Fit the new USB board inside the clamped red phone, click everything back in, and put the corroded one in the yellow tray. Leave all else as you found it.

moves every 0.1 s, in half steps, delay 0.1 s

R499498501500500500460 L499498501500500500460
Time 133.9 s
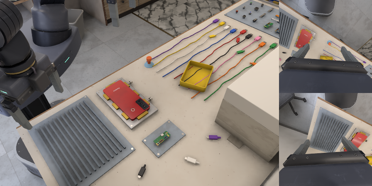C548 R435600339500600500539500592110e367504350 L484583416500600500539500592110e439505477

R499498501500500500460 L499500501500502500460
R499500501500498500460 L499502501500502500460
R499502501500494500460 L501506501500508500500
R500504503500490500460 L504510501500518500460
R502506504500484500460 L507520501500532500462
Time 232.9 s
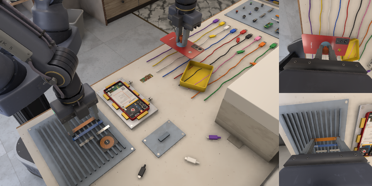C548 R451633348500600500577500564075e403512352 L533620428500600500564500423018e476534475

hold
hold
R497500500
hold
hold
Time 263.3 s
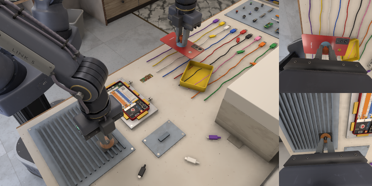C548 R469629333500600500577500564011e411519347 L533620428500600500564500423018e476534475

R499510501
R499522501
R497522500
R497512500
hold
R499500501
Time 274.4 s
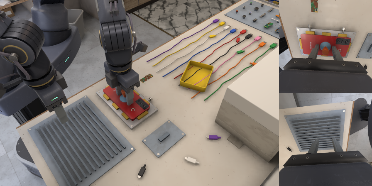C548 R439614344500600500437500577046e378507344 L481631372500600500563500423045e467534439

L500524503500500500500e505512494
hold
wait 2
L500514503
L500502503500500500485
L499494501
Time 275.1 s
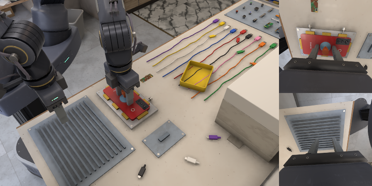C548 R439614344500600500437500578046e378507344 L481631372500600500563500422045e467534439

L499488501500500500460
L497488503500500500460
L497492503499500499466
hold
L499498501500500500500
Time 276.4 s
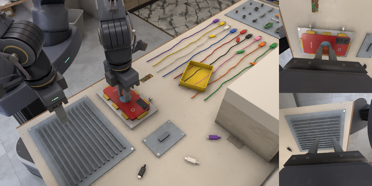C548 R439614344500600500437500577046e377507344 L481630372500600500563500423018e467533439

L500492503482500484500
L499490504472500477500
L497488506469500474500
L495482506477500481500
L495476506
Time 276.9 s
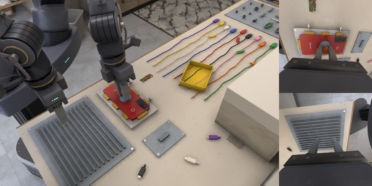C548 R439614344500600500437500578046e377507344 L481629372514597482561477424019e462525445

L496478507
hold
hold
hold
L502488510501500501500
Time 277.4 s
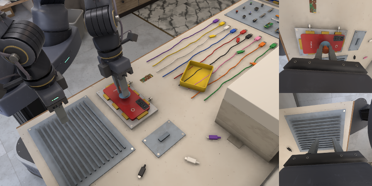C548 R439614344500600500437500577046e378507344 L480626373516597480561474425018e461523447

L509478522503500503500
L522482550506500505500
L534492578509500508500
L542498596512500508500
L544500606515500511500
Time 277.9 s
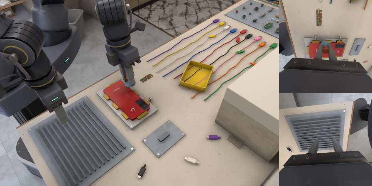C548 R439614344500600500437500577046e378507344 L488623387511598486562482424018e463522459

L546500607513500512500
L545500604513500512500
L541502597513500509500
L539506588512498508500
L525522561509500505500
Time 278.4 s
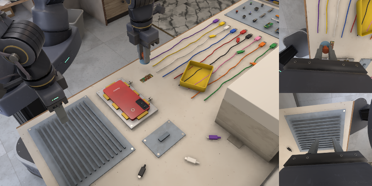C548 R439614344500600500437500578046e377507344 L500624414501600498563497423018e466523473

L513538533506500503500
L505544513
L500540506
L499530501
L497518500500500500521
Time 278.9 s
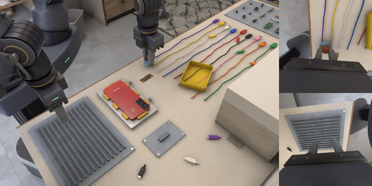C548 R439614344500600500437500577046e377507344 L502634418500600500563500423018e470527472

L497510500
hold
L500502500
hold
hold
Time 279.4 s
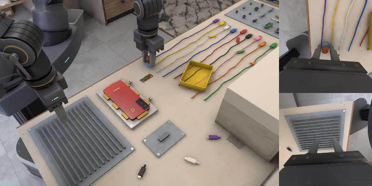C548 R439614344500600500437500577046e378507344 L502635418500600501563500423037e471528471

hold
hold
L497484500
L497468500
L499456501
L499454501499500499474
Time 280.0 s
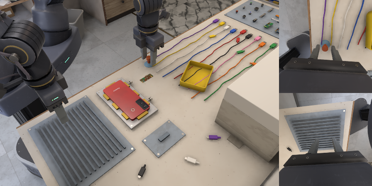C548 R439614344500600500437500577046e377507344 L502630418500600501563500423039e469525473

L499462499500498500500
L499476499500494500500
L500490494500482500500
L498494490500468500500
L496498480500452500500
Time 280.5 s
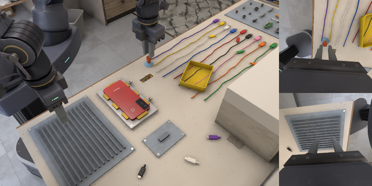C548 R439614344500600500437500577046e378507344 L502624417500600500573500432013e466523472

L495498473500434500500
L494500468500416500500
L494498465500406500500
L496498463500402500500
L496498463499400499500
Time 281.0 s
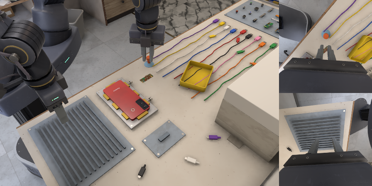C548 R439614344500600500437500577046e378507344 L501624409500600500600500492013e465522465

L494500468500412500500
L496498472500424500500
L496502480500442500500
L497508486500460500500
L498524493500478500500
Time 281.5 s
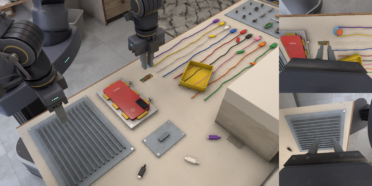C548 R439614344500600500437500577046e377507344 L500625402500600500582500558013e462521454

L499540499500490500500
L497536500
L499520501
L499506501499500499500
hold
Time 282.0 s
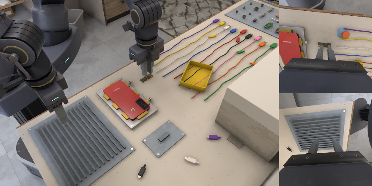C548 R439614344500600500437500577046e377507344 L500632401500600500577500564013e464524450

hold
hold
L500510503
L500522503
L499522501
L499512501
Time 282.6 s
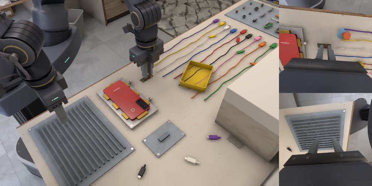C548 R439614344500600500437500577046e377507344 L500635401500600500577500564013e465526449

L499504501
hold
L500498500500500500486
L500500500
hold
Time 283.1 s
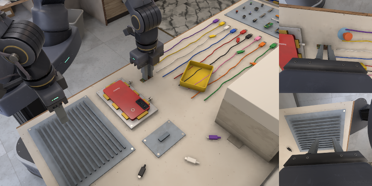C548 R439614344500600500437500577046e377507344 L500636401500600500577500564013e465526449

hold
hold
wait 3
L499488501
L499474501
L504452501
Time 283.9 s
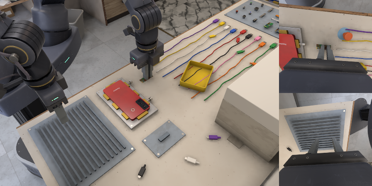C548 R439614344500600500437500577046e378507344 L500635401500600500577500564008e465526449

L516440501
L541454500
L566478499
L590494496
L605498496
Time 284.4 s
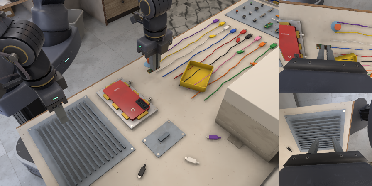C548 R439614344500600500437500577046e378507344 L511624400500600500577500564008e467528450

L612500497
L607500495
L598498497
L579500497
L551502498
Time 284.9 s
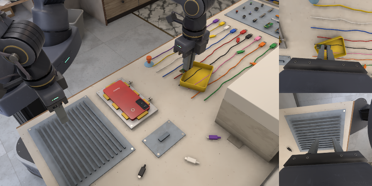C548 R439614344500600500437500577046e377507344 L537625399499600500577501564008e477545445

L524506500
L510504501
L501502501
L499500501
hold
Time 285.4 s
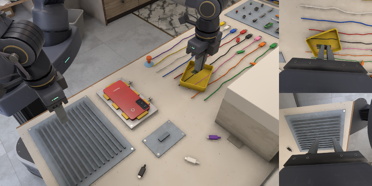C548 R439614344500600500437500577046e377507344 L544626398500600500577500564008e480554441

hold
L497514500
L497528500
L499534501
L499530501
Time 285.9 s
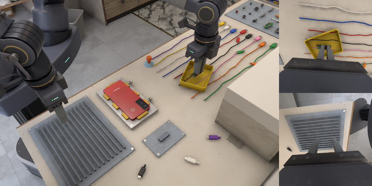C548 R439614344500600500437500577046e377507344 L544631398500600500577500564008e481556441

L499524501
L499516501500500500514
hold
L497502503
hold
